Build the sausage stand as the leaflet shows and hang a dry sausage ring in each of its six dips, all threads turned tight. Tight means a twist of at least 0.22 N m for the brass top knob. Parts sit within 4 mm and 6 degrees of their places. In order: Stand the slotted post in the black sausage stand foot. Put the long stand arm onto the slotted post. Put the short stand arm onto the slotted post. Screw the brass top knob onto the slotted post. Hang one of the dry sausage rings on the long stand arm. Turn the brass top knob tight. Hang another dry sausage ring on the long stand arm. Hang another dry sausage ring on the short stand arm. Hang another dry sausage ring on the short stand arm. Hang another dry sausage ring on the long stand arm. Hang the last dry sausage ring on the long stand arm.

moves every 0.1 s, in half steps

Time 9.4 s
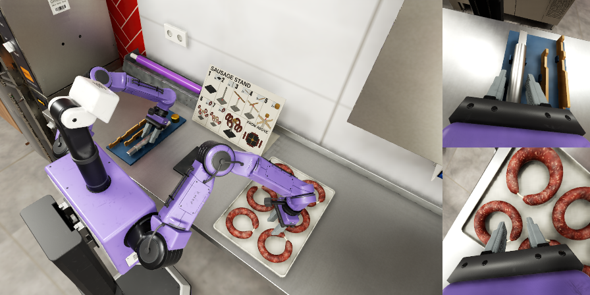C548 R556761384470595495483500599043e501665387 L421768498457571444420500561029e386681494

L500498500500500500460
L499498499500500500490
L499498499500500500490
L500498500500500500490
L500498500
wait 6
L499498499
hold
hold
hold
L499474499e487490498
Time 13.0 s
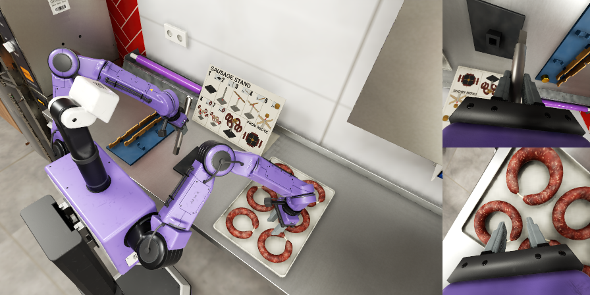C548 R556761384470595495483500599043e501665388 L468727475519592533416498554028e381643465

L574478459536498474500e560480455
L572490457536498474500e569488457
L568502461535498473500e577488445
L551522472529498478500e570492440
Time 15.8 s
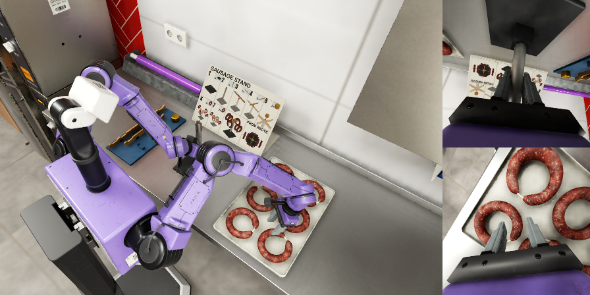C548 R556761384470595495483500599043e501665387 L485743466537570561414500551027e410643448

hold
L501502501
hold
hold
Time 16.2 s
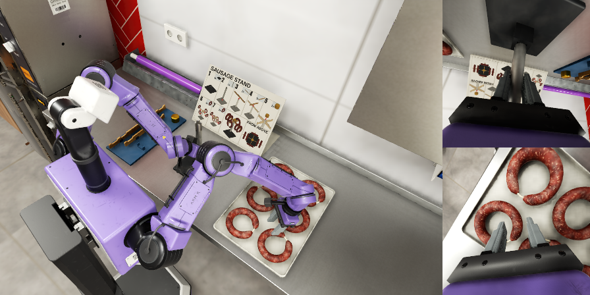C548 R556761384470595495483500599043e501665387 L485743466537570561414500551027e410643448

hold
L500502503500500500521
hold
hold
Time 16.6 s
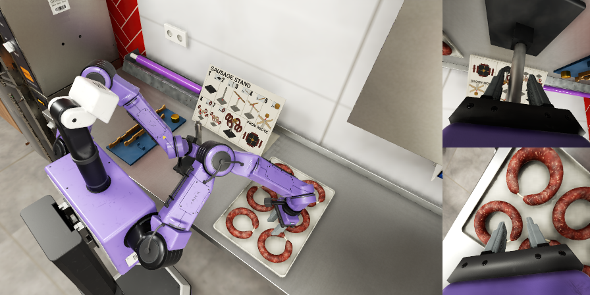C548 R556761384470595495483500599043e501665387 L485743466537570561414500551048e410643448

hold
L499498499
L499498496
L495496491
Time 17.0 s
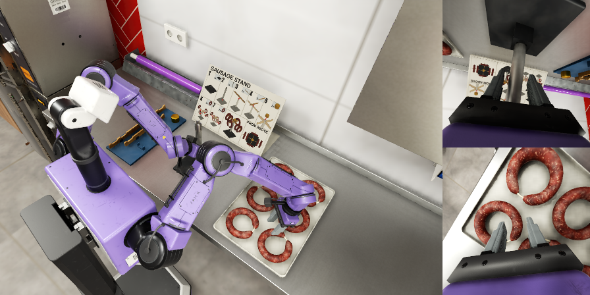C548 R556761384470595495483500599043e501665387 L485743466537570561414500551048e410643448

L492496486
L483490472
L473482457499500501500
L449478463494502503500
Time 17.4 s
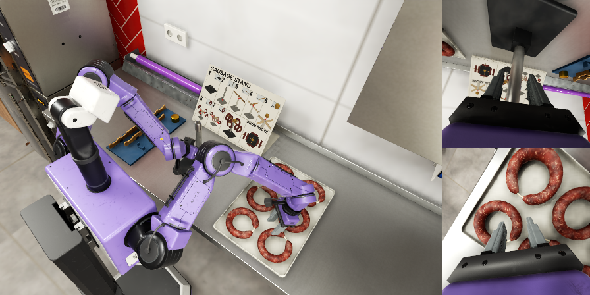C548 R556761384470595495483500599043e501665387 L482742461537570561414500552048e408641445

L420478490487502509500e416484551
L400484530480502513482e384502605
L396492567477502516500e364526632
L399502591477504516500e352556638
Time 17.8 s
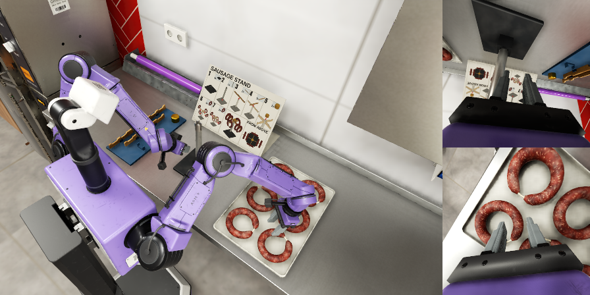C548 R556761383470595495483500599043e501665387 L467738463533578553415500553030e390640458

L405508600477504516500e347574621
L409510602475502518500e346598608
L413512603477502519500e351614587
L414514604477502519500e364636572
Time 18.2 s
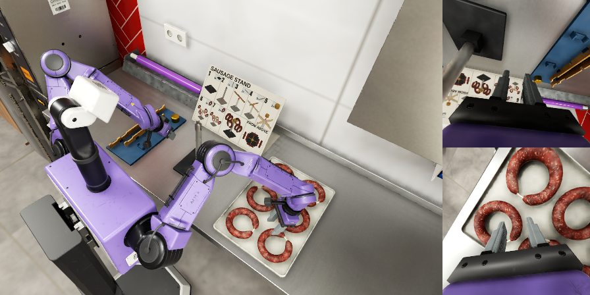C548 R556761384470595495483500599043e501665387 L451739481526588540417500555030e363656479

L417518607478504518500e379642550
L417520610478502518500e398638532
L417524610478502518500e422624516
L417526607477502519500e446600507
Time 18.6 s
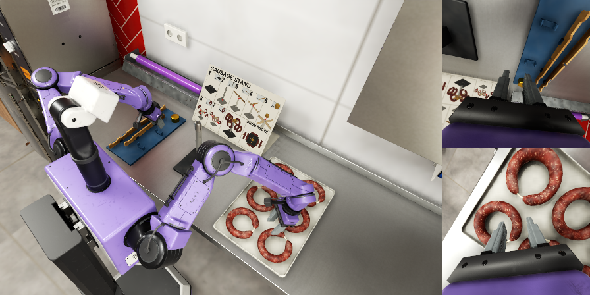C548 R556761384470595495483500599043e501665387 L436742500518595527418500557030e343681485

L420528608477504519500
L423532608477504519500
L423536608478502518500
L426550602478502518500
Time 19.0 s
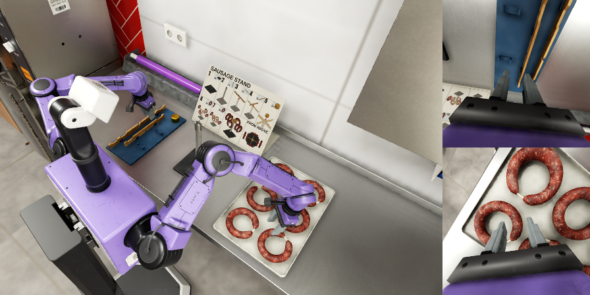C548 R556761384470595495483500599043e501665387 L423747519509599512420500560030e339690485

L433568592478502518500
L451566568483502514500
L473544539
hold
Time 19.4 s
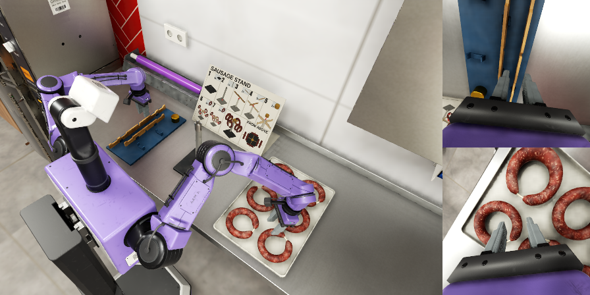C548 R556761384470595495483500599043e501665388 L414758532501600500420501560030e343688488

hold
L499498499501500501500
hold
hold
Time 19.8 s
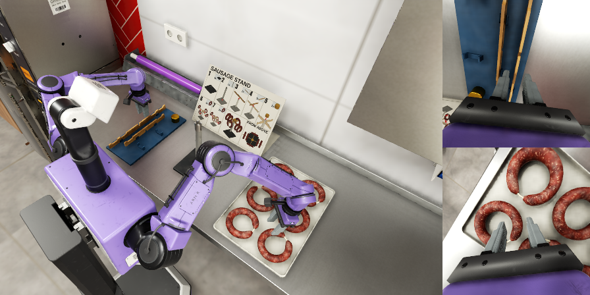C548 R556761384470595495483500599043e501665387 L413758532500600501420500561030e343688488

L499530501
L499554501
L497566500499500501500
L500556500
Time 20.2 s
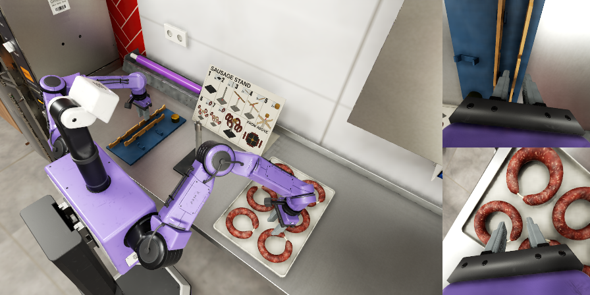C548 R556761384470595495483500599043e501665387 L413765532500600500420500561030e345689489

L500538500
L500524500
hold
L499504499
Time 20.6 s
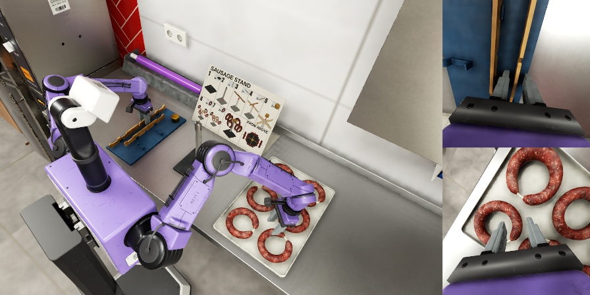C548 R556761384470595495483500599043e501665387 L413771532499600500420499561030e346689490

hold
L500500500500500500470
hold
hold
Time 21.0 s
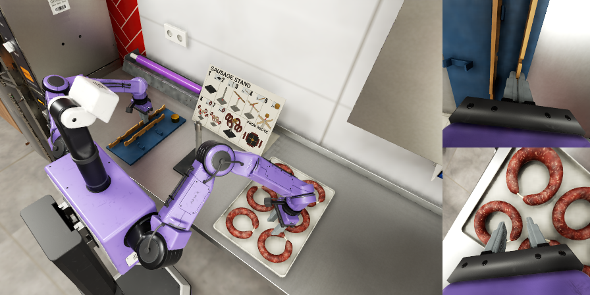C548 R556761384470595495483500599043e501665387 L413771532499600500421500561005e346689490

hold
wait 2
L500474500
L504448499500504500500
L527418497501516499500
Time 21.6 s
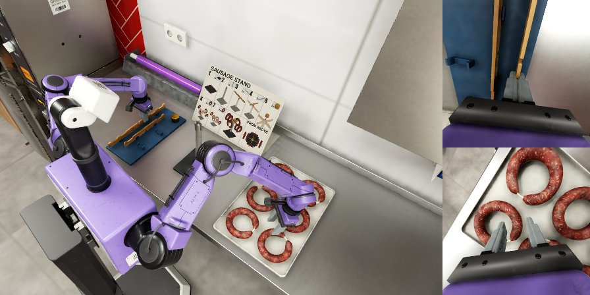C548 R556761384470595495483500599043e501665387 L413767533499600500421499561005e345689489

L554404491500530500500
L581400484500540500500e558446509
L596404479499544501500e569446510
L601412471499544501500
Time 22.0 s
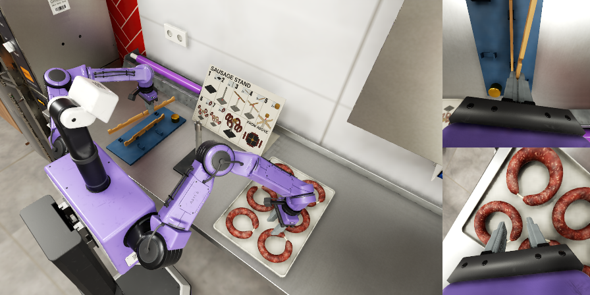C548 R556761384470595495483500599043e501665388 L425750530499600500436499576005e353680490

L602416465499544499500
L601418458499544499500
L598420453499544499500
L597420445500544500500e574464491
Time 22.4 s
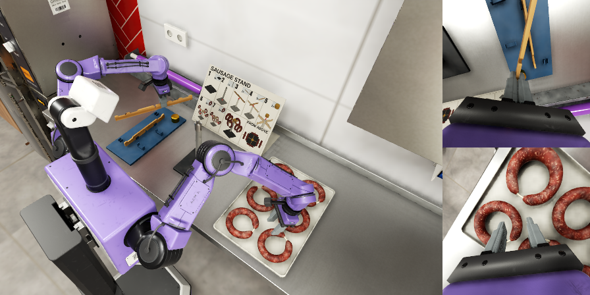C548 R556761384470595495483500599043e501665388 L443735524499600500459500591005e367671490

L595422441500544500500
L594426434500544500500
L590428430500544500500
L586430422501544499500
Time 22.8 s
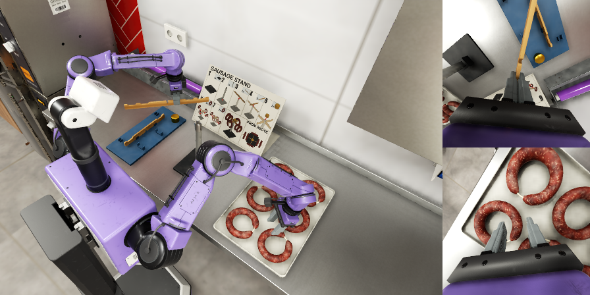C548 R556761384470595495483500599043e501665388 L460722512499600500485500599005e381665487

L582430418499544499500e566474474
L578432411499544499500e565478473
L574436406499544499500e565480470
L570440402500544500500e562478464
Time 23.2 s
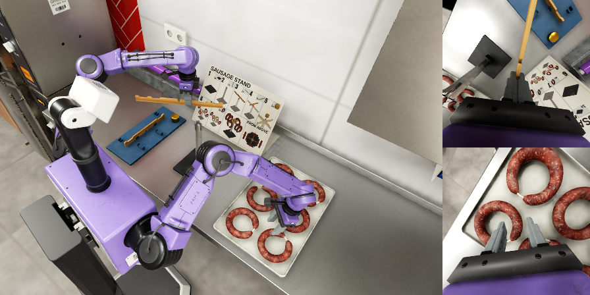C548 R556761384470595495483500599043e501665387 L474710497499600500513500599005e392660482

L566444398500544500500
L562448390500544500500
L556452385500544500500
L550462380500544500500e551486458
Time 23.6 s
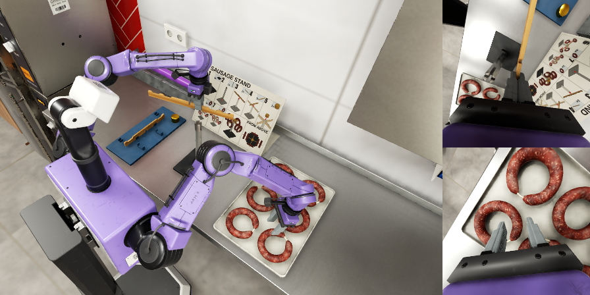C548 R556761384470595495483500599043e501665388 L486700478499600500539500592005e403656474

L542476381499542499500
L530506403499534499500
L518528434499526499500
L507530469
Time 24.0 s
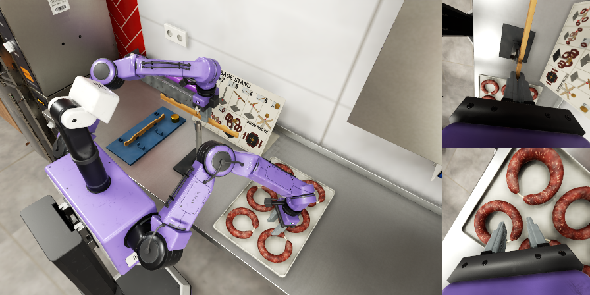C548 R556761384470595495483500599043e501665388 L492699460499600501559500581005e410655469

hold
hold
hold
hold
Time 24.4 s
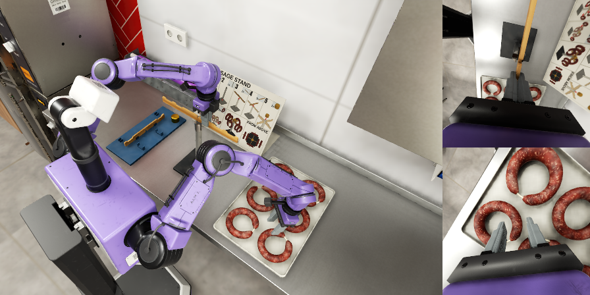C548 R556761384470595495483500599043e501665387 L492701459500600500561500579005e410656470

L499504496501502501500
L499508496
L499514496499502501500
L499516499
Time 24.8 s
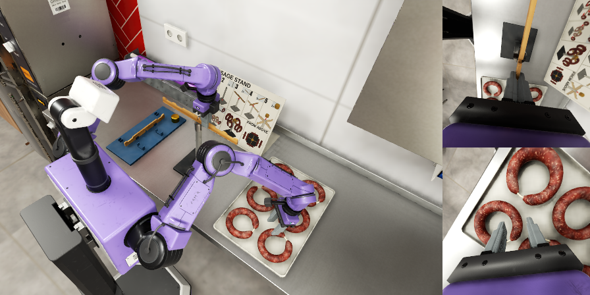C548 R556761384470595495483500599043e501665387 L492703458499600501562500579005e410656470

L499522499
L499530499
L499538499
L500540500e501516516
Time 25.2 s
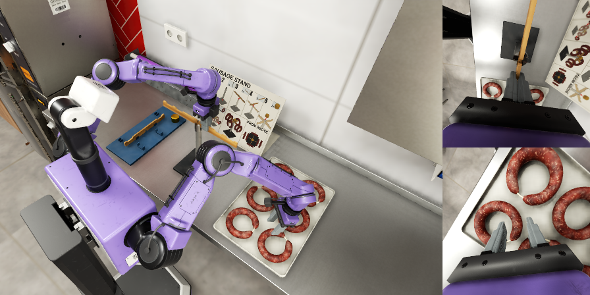C548 R556761384470595495483500599043e501665387 L492707458499600500562501579005e410657471

L500534500e502516514
L500524500
L500514500
hold
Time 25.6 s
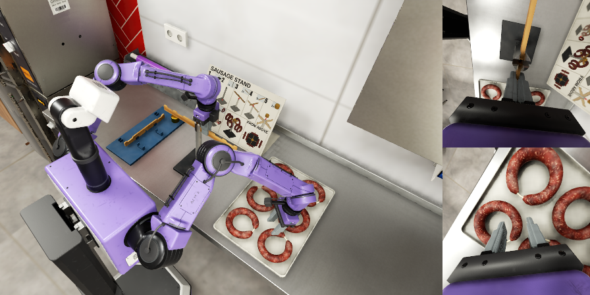C548 R556761384470595495483500599043e501665387 L492713458499600500562501579005e410660473

hold
hold
hold
L499498501
L499498501500500500517
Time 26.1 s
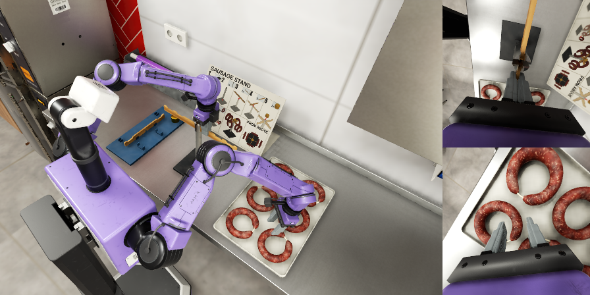C548 R556761384470595495483500599043e501665387 L492713458499600500562501579005e410660473

hold
hold
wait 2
L499498501
L499494501
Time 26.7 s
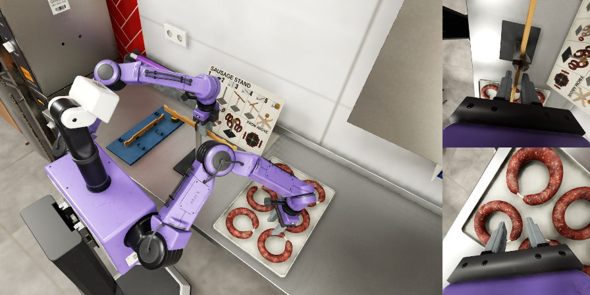C548 R556761384470595495483500599043e501665387 L492712458499600500562501579022e410659473

L497486500
L499476499
L501458499
L501440504500498500508
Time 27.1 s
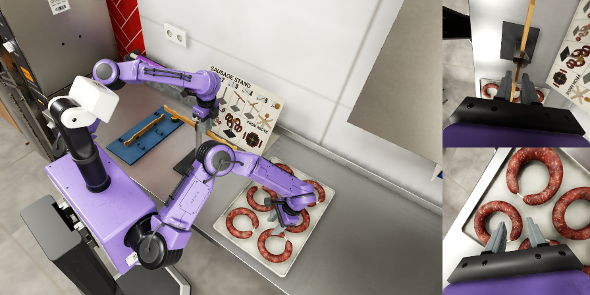C548 R556761384470595495483500599043e501665387 L492707458499600500562501579024e410658472

L496420528500486500500
L488412558500472500500e489478483
L477418587501460499500e483484494
L467434605500458500500e479490503
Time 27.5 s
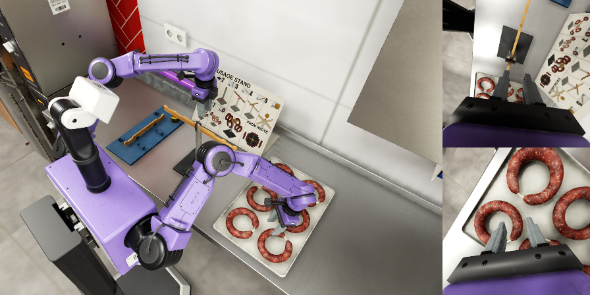C548 R556761384470595495483500599043e501665387 L490693469500600500547500588030e408654469

L456458617501458501500e470494512
L448474620501458501500e462500521
L438496615501458501500
L430510612500458500500
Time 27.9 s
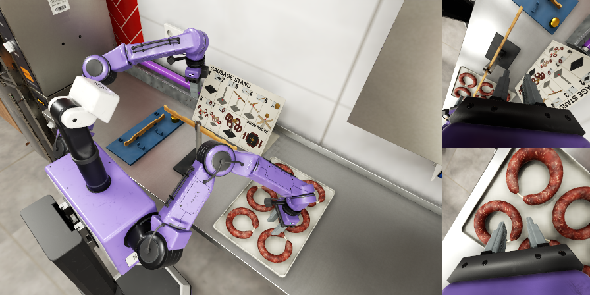C548 R556761384470595495483500599043e501665387 L480689490499600500523501597030e402654472

L423528605500458500500
L419542598501458499500e428516540
L415556585501458501500e422520540
L415568576501458501500e421526538
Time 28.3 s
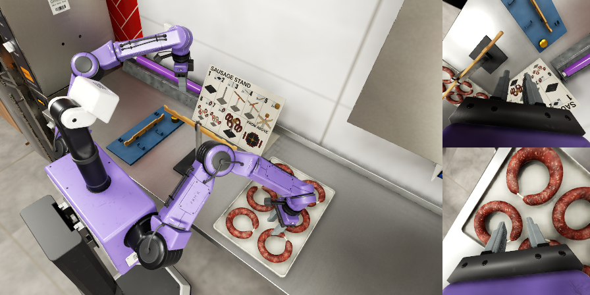C548 R556761384470595495483500599043e501665387 L466697507500600500497500600030e389656479

L414576566501456501500e420526534
L414582558500458500500e420530528
L416588548500458500500e420534525
L416592542500458500500e423538523
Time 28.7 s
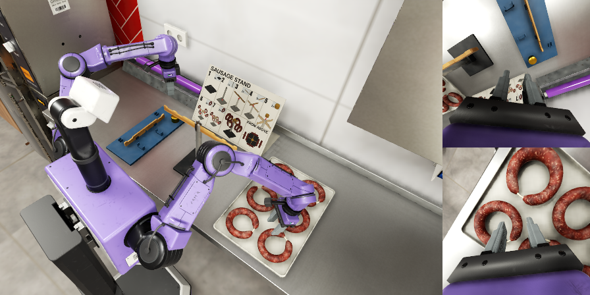C548 R556761384470595495483500599043e501665387 L450712517500600500470500596030e375661485

L418598535501458501500e424542519
L420600531500458500500
L423604526500458500500
L426606520500458500500
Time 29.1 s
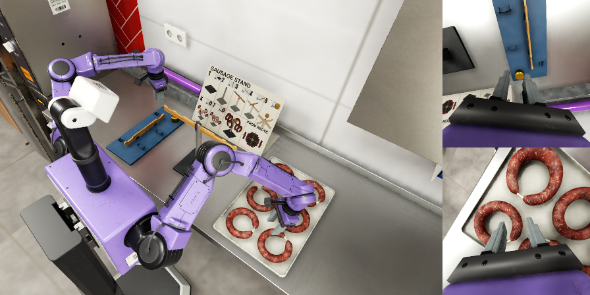C548 R556761384470595495483500599043e501665387 L436730522500600500446500584030e361669488

L427610516501458501500e439554508
L430612510500458500500
L438616506500458500500
L448612502500460500500
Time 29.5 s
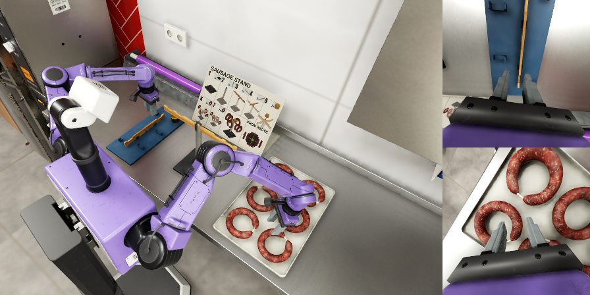C548 R556761384470595495483500599043e501665387 L424750524500600500426500568030e351679488

L467580500501474501500
hold
hold
L501498499500500500500
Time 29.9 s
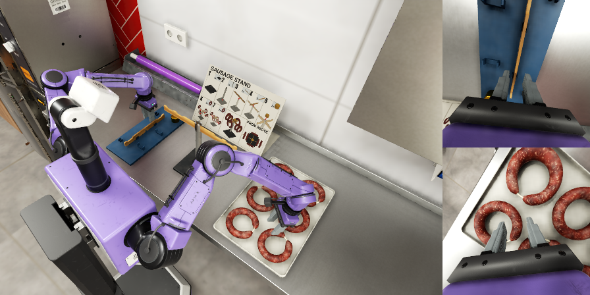C548 R556761384470595495483500599043e501665387 L421758524499600500421499561030e348682489

hold
L499504501
L499528501
L499554501e505520509
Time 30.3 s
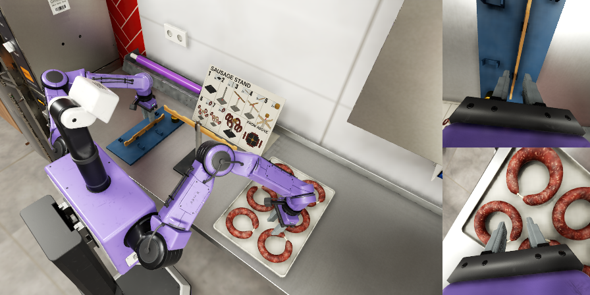C548 R556761384470595495483500599043e501665387 L421760524499600500421500561030e348683489

L500562500
L500554500
L500538500
L499524499
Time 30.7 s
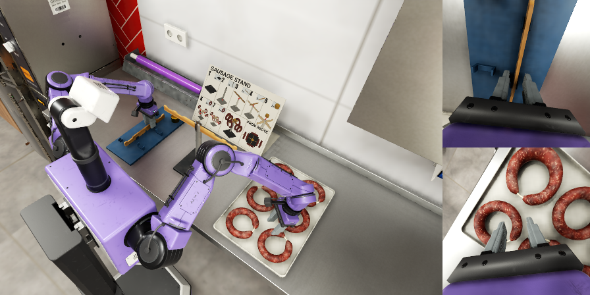C548 R556761384470595495483500599043e501665387 L421770525499600500421500561030e350686490

hold
hold
L500500500
L500500500499498499470
hold
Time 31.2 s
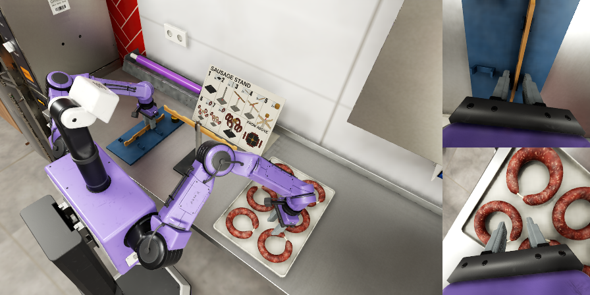C548 R556761384470595495483500599043e501665387 L421770524500600500421500561023e350686491

L500500500
hold
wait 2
L500474500
L501446499
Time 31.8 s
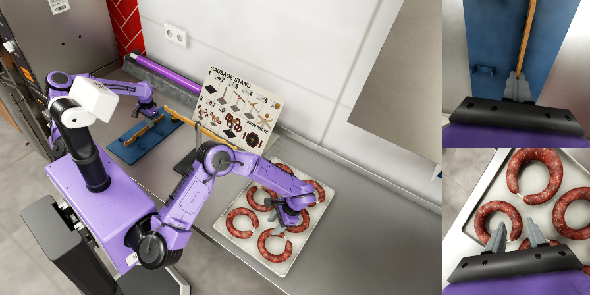C548 R556761384470595495483500599043e501665387 L421770524500600499420500561005e350686490

L510410493
L520388484e496466487
L529374476e508456488
L538370470e517446486
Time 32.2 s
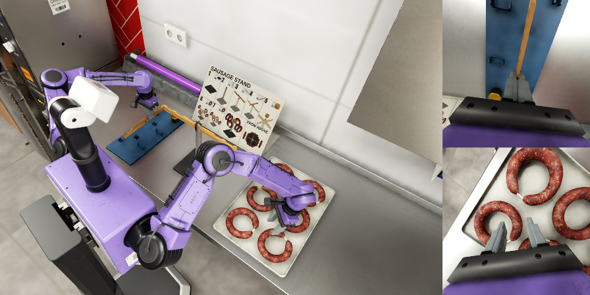C548 R556761384470595495483500599043e501665387 L424752522501600500420501561005e349681488

L542372466e527438485
L547374465e536434483
L549378462e540432479
L552380459e546432476
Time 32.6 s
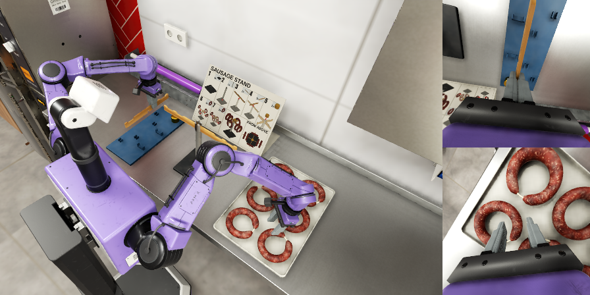C548 R556761384470595495483500599043e501665387 L432729516500600500420500561005e354669485

L557382455e549432473
L560384453500502500500e555434471
L563388450e559436467
L566394447e565442464
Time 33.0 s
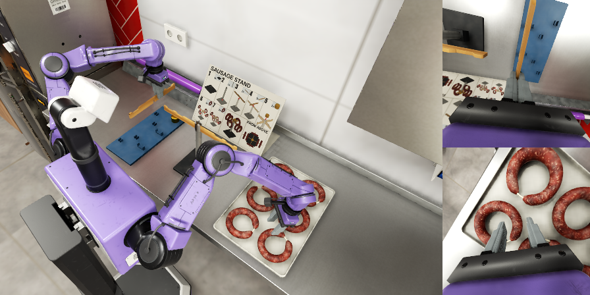C548 R556761384470595495483500599043e501665388 L442708508500600500421500561005e363657480

L573398443e571446461
L577406439
L583414436
L589426431
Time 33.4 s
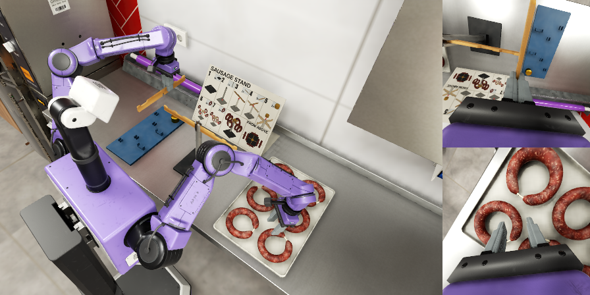C548 R556761384470595495483500599043e501665388 L456691498500600500421500561005e377648472

L595442426e592474455
L600460420e595486458
L603490420e592498464
L602518422e587504468
